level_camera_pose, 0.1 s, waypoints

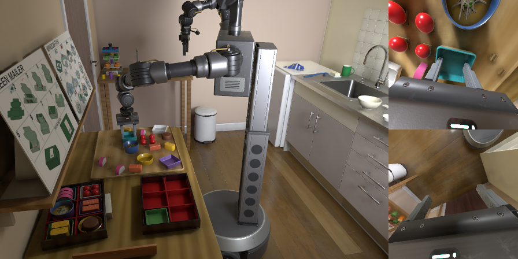R -52 405 2069, 0 100 0, -11 0 -99, 110. L -334 716 1405, 0 100 1, -96 0 -26, 50. Base. Camera 753, 1 43 90, 100 -2 0
R487601767500600500489500401110 L417679601500600501404500474050 B500500500

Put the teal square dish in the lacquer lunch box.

L419672596500600500404500473053
